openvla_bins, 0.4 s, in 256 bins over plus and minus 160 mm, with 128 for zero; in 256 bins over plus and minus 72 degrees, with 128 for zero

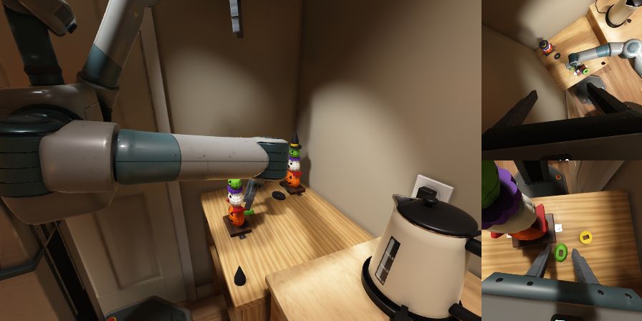R 26 187 943, -27 90 35, -7 -38 92, 52. L -8 -472 794, 10 92 37, -9 38 -92, 128. Base. Camera 577, -3 -92 -38

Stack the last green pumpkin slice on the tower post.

129 141 133 128 127 128 104 128 128 128 128 128 128 255 128 128 128
